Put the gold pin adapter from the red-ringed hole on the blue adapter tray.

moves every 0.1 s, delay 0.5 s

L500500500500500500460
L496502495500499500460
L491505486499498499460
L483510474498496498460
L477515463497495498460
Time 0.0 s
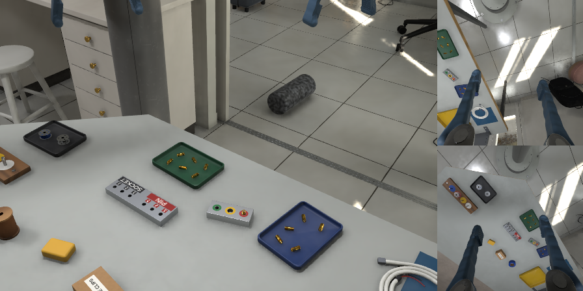C536 R450564434500600500590500544124e369512421 L560571450500600500590500544124e594523525

L471518455497493498472
L468520451496493497500
L467522449496492497500
L466523448495492497500
L467525447495492497500
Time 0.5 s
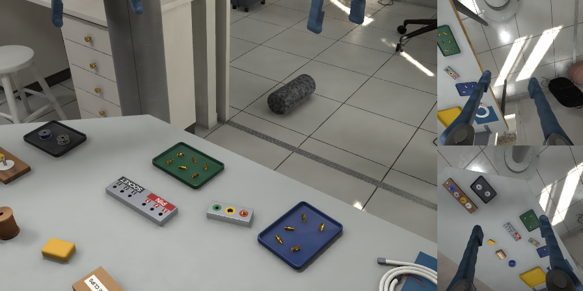C536 R450564434500600500590500544124e369512421 L556573443502600499588499548084e591524517

L466526448495493497500e467517454
L467527448495493497500e464519456
L467528449495492497500
L468529450495492497500
L468532451495492497500
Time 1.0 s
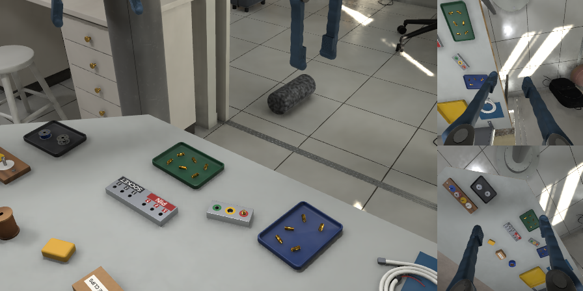C536 R450564434500600500590500544124e369512421 L543582423506600495582498557056e584526500

L470534452495492497500
L470538454495492497500
L473539458495493497500
L477539464495493497500
L483536472495494497500
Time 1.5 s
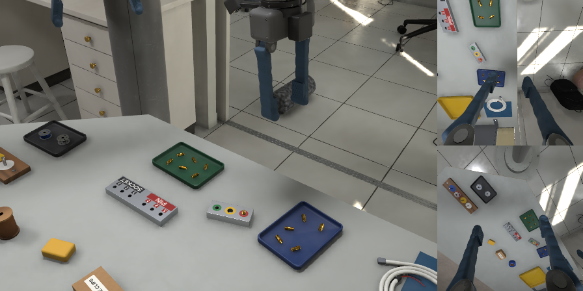C536 R450564434500600500590500544124e369512421 L528595400511599490575498567056e564534477

L488532480496495498500
L493526487497497498500
L496518492497498499500
L498511496
hold
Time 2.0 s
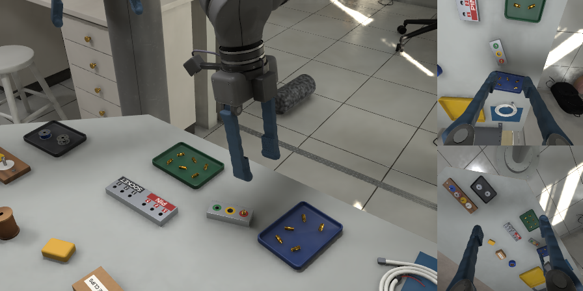C536 R450564434500600500590500544124e369512421 L518610384516598488567498574056e547542467

L500502499
hold
hold
hold
L500508499500500500460
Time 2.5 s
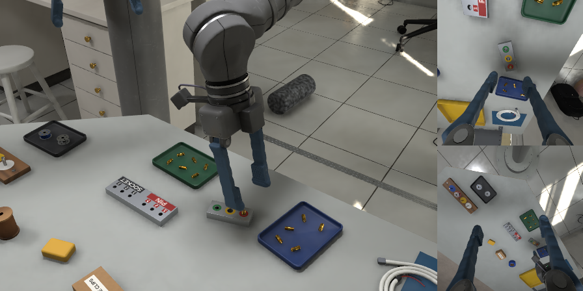C536 R450564434500600500590500544124e369512421 L515619379518597485564500577056e538547464

L500516499500500500460
L500522499500500500460
L499523500500500500460
L500519500
L500515500
L500510500
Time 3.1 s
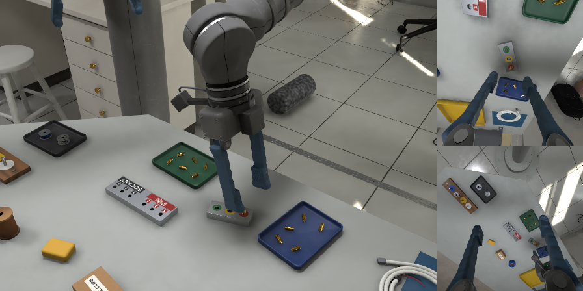C536 R450564434500600500590500544124e369512421 L515620379518597484564500577056e538548464

L500506500
L500503500
L500502500
L500502500500500500493
hold
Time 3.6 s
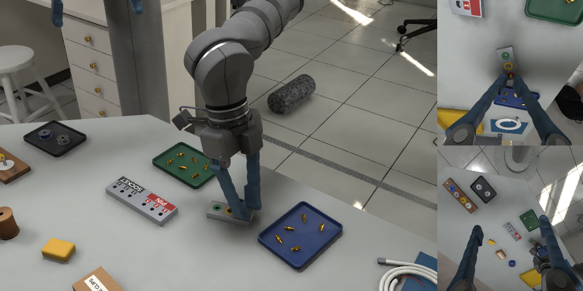C536 R450564434500600500590500544124e369512421 L515629379518597485564500577014e536553464

hold
hold
hold
hold
L500499500
L500497500
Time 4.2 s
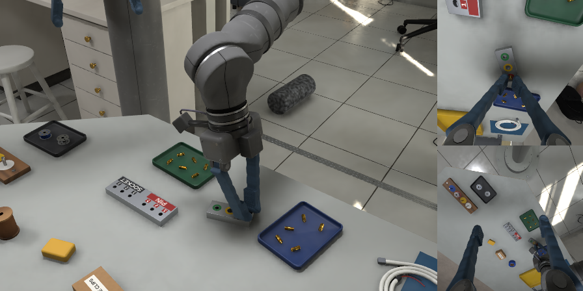C536 R450564434500600500590500544124e369512421 L515629379519597485564500577005e536553464

L500495500
L500493500
L500492500
L501489499
L505483498500503500500
L512478495500505500500
L525478491500509500500
L537480486500511500500
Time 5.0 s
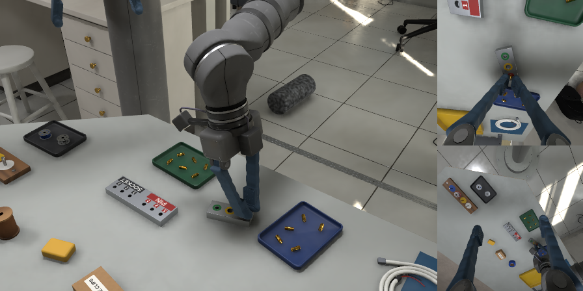C536 R450564434500600500590500544124e369512421 L515628379518597485564500577005e536552464

L545488483500513500500
L547497482500512500500
L540506484500511500500
L530511488500509500500
L519513493500506499500
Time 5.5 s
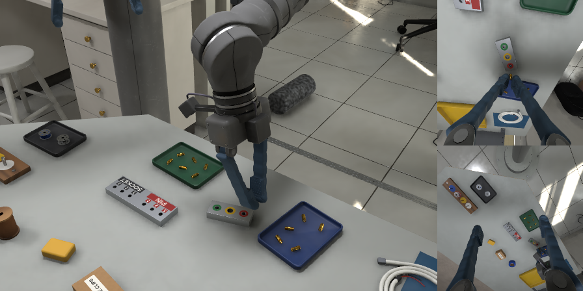C536 R450564434500600500590500544124e369512421 L519621377518597483568500573005e539549465

L511512496499504499500
L504508498
L501504499
hold
hold
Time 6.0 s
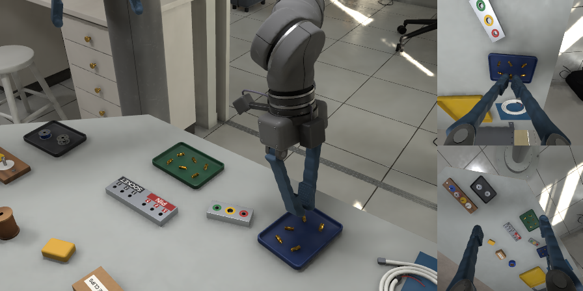C536 R450564434500600500590500544124e369512421 L536620370514597481580500561005e539548465

hold
L500505500
L499511499
L499515499
L498515499
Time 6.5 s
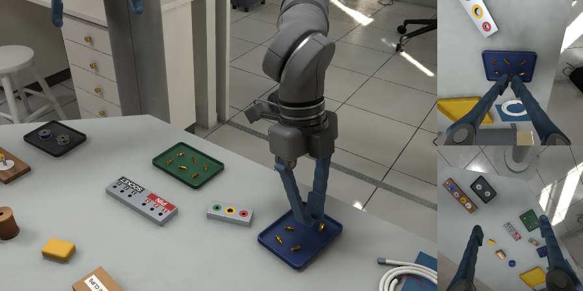C536 R450564434500600500590500544124e369512421 L539623369514597480582500558005e539550465

L499513500
L500510500
L500506500
L500504500
hold
hold
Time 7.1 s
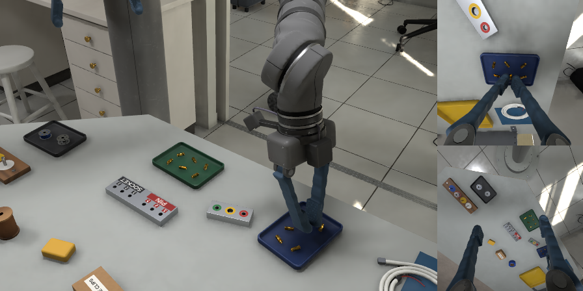C536 R450564434500600500590500544124e369512421 L539627369514597480582500558005e537551464

hold
L500500500500500500511
hold
hold
hold
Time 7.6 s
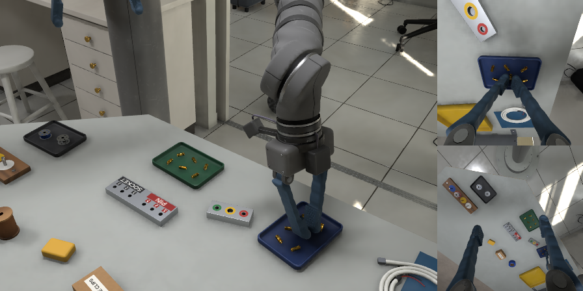C536 R450564434500600500590500544124e369512421 L538630369514597480582500558005e536553464

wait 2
L500498500
L500492500
L500483500
L500472500
L501463499e511480500
L500458500
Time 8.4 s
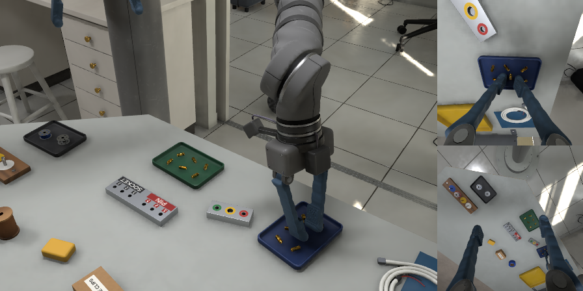C536 R450564434500600500590500544124e369512421 L538630369514597480582500558017e536553464

L500461500
L500468501
L500478500
hold
hold
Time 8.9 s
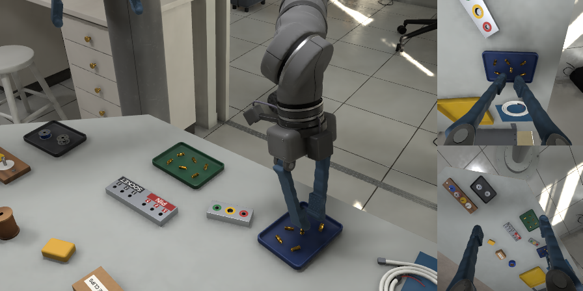C536 R450564434500600500590500544124e369512421 L538622369514597480582500558017e539549465

hold
hold
hold
hold
hold
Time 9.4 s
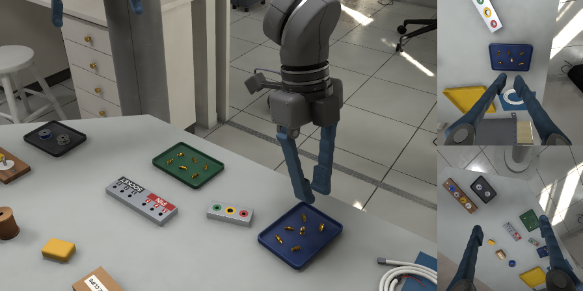C536 R450564434500600500590500544124e369512421 L539609369514597480582500558017e542543465

hold
hold
hold
hold
hold
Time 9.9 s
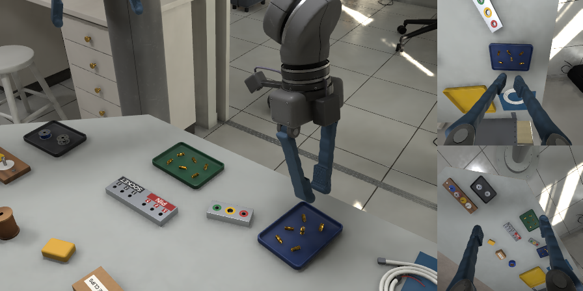C536 R450564434500600500590500544124e369512421 L538609369514597480582500558017e542543465

hold
hold
hold
hold
hold
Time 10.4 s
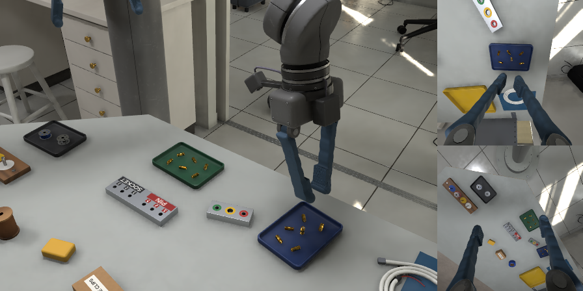C536 R450564434500600500590500544124e369512421 L538609369514597480582500558017e542543465

done
